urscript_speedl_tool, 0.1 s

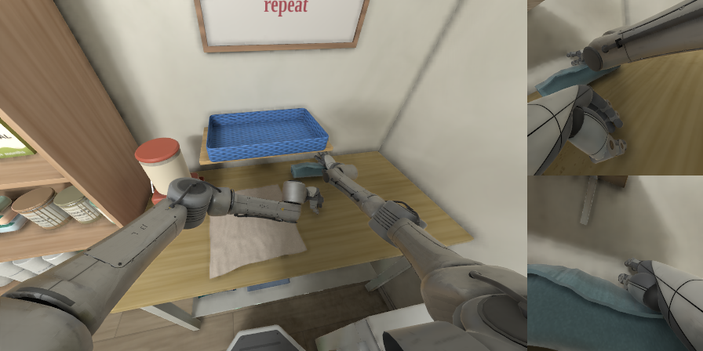R 297 661 771, -35 83 43, 8 -43 90, 42, tips 30 102 104, 29 155 105, 5 165 111, -19 157 105. L 240 643 468, 39 91 -16, -39 0 -92, 20, tips 16 -32 134, 25 -68 136, 7 -69 135, -11 -69 131. Base. Camera 674, 0 69 73, 100 0 0

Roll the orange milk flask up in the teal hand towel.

speedl(in_tool([0.023, 0.025, -0.073, 0.00, 0.00, 0.00]), a=5) # right
rq_move(147) # right
set_thumb([0.000, 0.000, 0.000]) # right
set_index([0.000, 0.000, 0.000]) # right
set_middle([0.000, 0.000, 0.000]) # right
set_ring([0.000, 0.000, 0.000]) # right
speedl(in_tool([0.000, 0.000, 0.000, 0.00, 0.00, 0.00]), a=5) # left
rq_move(205) # left
set_thumb([0.000, 0.000, 0.000]) # left
set_index([0.000, 0.000, 0.000]) # left
set_middle([0.000, 0.000, 0.000]) # left
set_ring([0.000, 0.000, 0.000]) # left
set_base([0.000, 0.000, 0.00])
